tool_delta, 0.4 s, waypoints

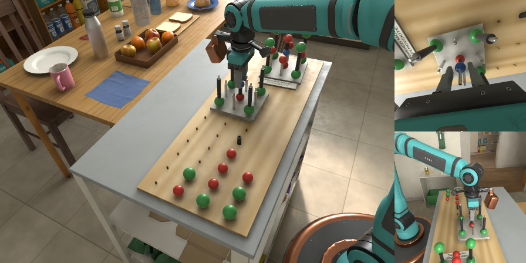R 105 584 838, 1 100 0, -48 0 -88, 36. Camera 689, -5 69 72, 100 7 0

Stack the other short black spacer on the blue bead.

R504509409500500500500
